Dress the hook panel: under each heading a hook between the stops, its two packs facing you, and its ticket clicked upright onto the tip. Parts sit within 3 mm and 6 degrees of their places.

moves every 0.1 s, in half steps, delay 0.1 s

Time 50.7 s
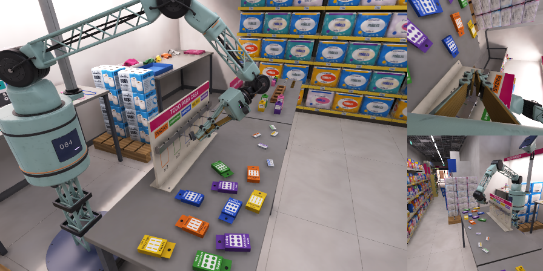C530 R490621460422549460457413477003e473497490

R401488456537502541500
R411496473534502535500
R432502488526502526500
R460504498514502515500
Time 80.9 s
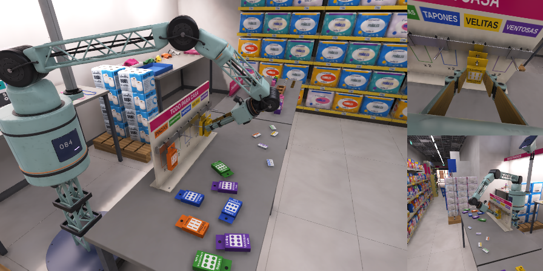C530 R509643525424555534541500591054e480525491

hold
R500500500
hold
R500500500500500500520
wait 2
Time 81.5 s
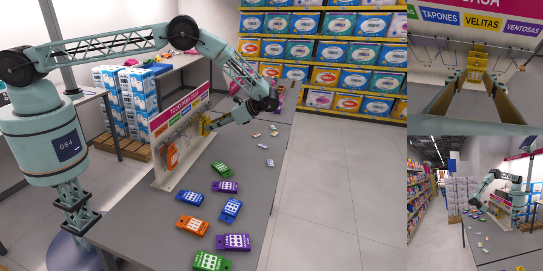C530 R509643525424555534541500591054e480525492

hold
hold
hold
hold
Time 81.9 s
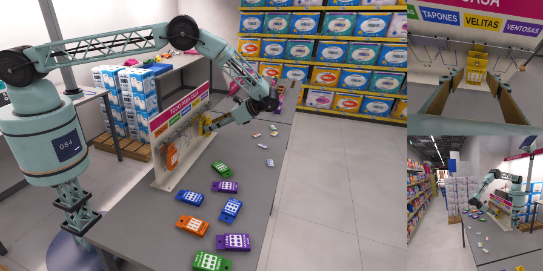C530 R509643525424555534541500591074e480525492

hold
hold
R505496496500500497500
R514492488498502496500
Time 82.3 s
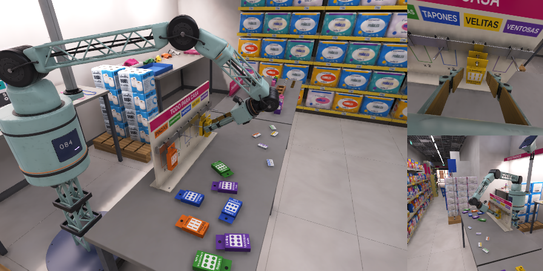C530 R509643525424555534541500591074e480524491

R527488463497512490500
R537488438495520484500
R536492410490528480500
R529504395485534479500
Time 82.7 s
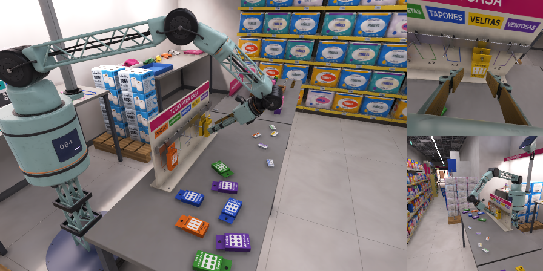C530 R515641516432562539549500587074e479519485

R524514389484536478500
R521518386482536480500
R515526387480534480500
R513532391480532480500
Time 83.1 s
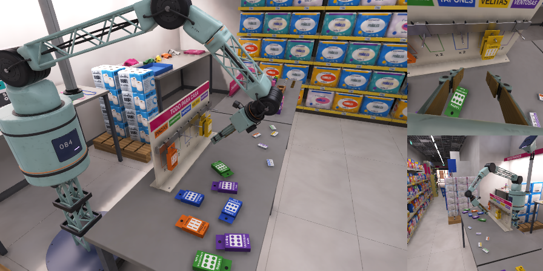C530 R520644493452574547571500571074e474504466

R509534410480528483500
R506534430481524486500
R505530459487514491500
R503520482492506494500
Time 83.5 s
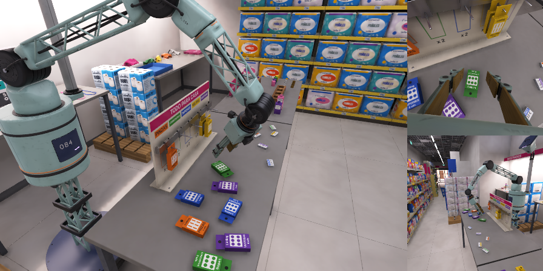C530 R521652475470583546583500555074e469495453

hold
hold
hold
R500500500
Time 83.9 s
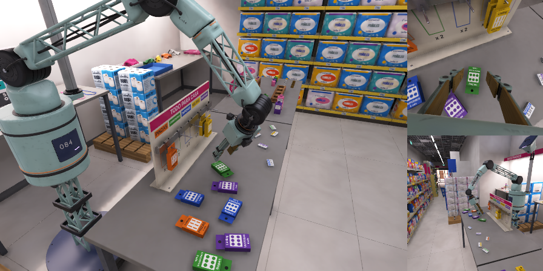C530 R522654474472585545584500554074e469494452

R500504500
R500520500
R500540500497498500500
R498564499
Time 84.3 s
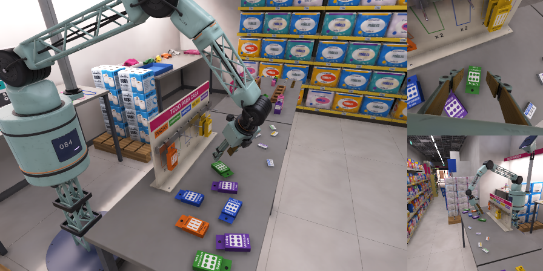C530 R522658474471585544584500555074e470497452

R498576499
R500570497
R501554498
R500532500
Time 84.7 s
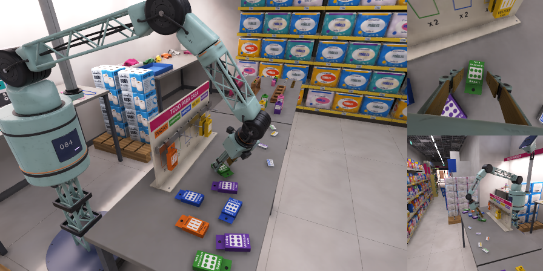C530 R521672473470585544583501555074e473509451

R500518500
R500506500
hold
hold
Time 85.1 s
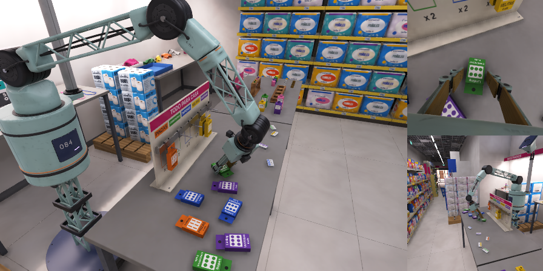C530 R521674473471585544584501555074e474510451

hold
R500500500500500500479
hold
hold
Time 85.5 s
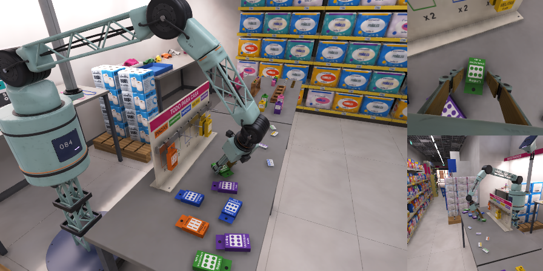C530 R522674473471585543584500555071e474510452

hold
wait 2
R500496500
R500488500
R497472500497510508500
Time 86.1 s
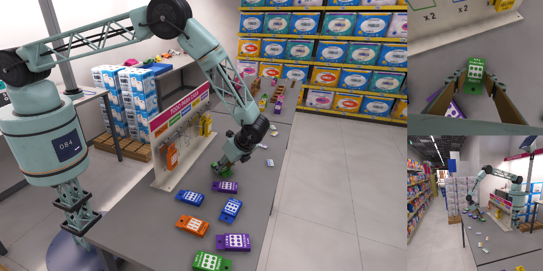C530 R522673473471585544584500555054e473509452

R494454498490526520500
R491448496484538533500
R486452495481544540500
R484462495480548545500
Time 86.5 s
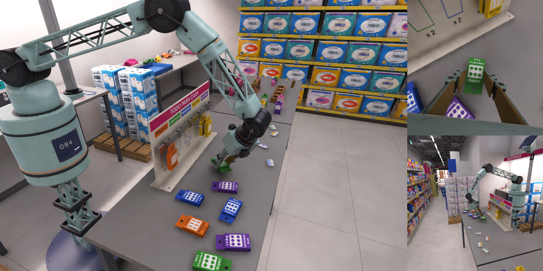C530 R520665473468584543591514540054e472505452

R484464495477548545500
R482468494474548546500
R482474494473548544500
R480478493472546546500
